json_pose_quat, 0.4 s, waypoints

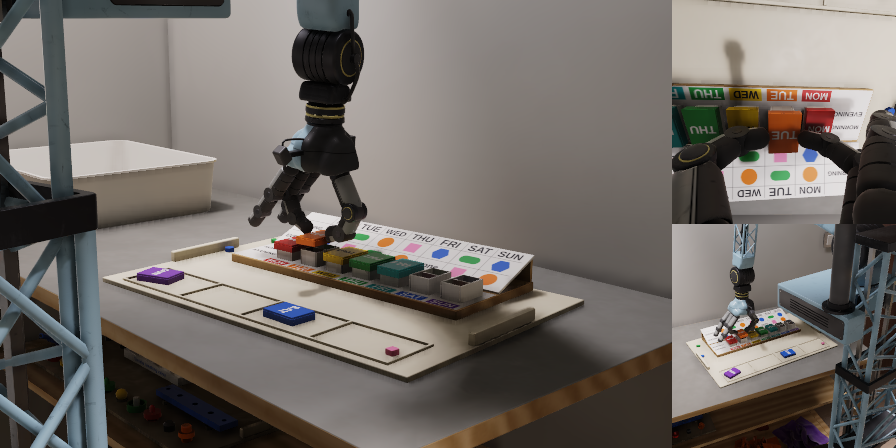R 605 121 867, 1 8 -100, 10 99 8, 34, tips 0 -30 157, 30 115 165, 0 27 160, -30 111 168. Camera -504 -773 1199, 77 60 -22, 61 -79 0
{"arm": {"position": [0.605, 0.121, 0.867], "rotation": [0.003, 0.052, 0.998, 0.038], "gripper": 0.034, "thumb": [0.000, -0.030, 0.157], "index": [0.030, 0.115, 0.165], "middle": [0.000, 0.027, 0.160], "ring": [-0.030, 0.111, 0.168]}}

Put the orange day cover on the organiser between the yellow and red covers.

{"arm": {"position": [0.607, 0.121, 0.863], "rotation": [0.007, 0.047, 0.998, 0.041], "gripper": 0.019, "thumb": [0.000, -0.029, 0.157], "index": [0.030, 0.118, 0.163], "middle": [0.000, 0.025, 0.159]}}
